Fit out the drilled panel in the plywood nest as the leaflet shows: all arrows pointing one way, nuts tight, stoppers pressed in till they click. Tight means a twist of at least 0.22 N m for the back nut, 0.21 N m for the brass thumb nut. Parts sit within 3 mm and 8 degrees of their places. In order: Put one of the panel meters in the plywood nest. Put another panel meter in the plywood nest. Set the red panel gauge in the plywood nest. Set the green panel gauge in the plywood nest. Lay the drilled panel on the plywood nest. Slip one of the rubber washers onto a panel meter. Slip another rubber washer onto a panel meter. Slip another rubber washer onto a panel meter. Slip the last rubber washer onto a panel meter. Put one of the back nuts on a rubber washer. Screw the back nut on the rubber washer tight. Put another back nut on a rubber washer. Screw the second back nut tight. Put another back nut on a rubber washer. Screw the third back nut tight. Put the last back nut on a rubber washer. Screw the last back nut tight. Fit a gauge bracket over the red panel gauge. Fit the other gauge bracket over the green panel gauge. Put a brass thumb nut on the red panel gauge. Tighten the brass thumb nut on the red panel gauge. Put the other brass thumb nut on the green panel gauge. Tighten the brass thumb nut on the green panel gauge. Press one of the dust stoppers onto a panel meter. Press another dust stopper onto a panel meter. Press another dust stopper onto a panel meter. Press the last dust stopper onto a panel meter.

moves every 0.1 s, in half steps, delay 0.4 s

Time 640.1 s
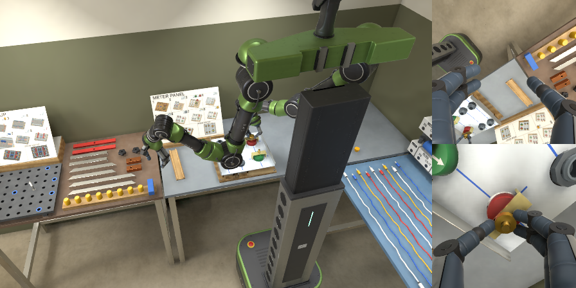C542 R550827623500600500413500550024t500479644i512521646m488520646e598741579 L429761508500600500412500547064t500541645i512460646m488460646e512757512

R503496499503358499500
R504498500503356499500
R504498500503356499500
R504498500503354499500
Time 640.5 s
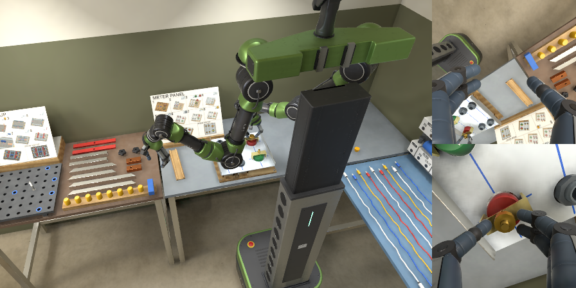C542 R550826623499600499401499513034t500474645i512526646m488525646e599743575 L429761508500600500412500547064t500541645i512460646m488460646e512757512

R503498499503354499500
R503498499503354502500
R501498498503356502500
R501500498502358504500
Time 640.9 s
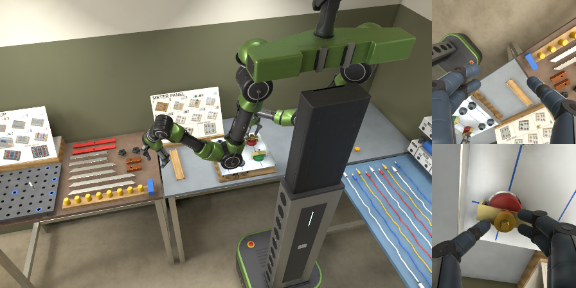C542 R550826623499600499421499439037t500473645i512527646m488526647e607750566 L429761508500600500412500547064t500541645i512460646m488460646e512757512

R500500500502364504500
R500500500502372504500
R499498502504408505500
R501498503502446504500
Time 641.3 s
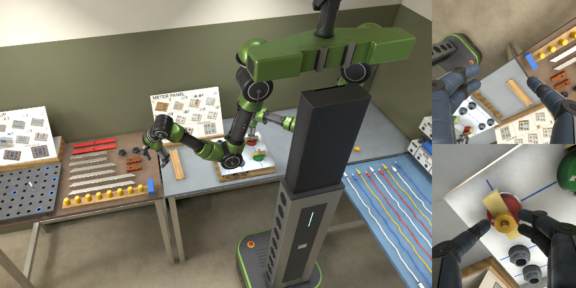C542 R550826623500600498489498401037t500473645i512527646m488526647e618756558 L429761508500600500412500547064t500541645i512460646m488460646e512757512

hold
hold
hold
hold
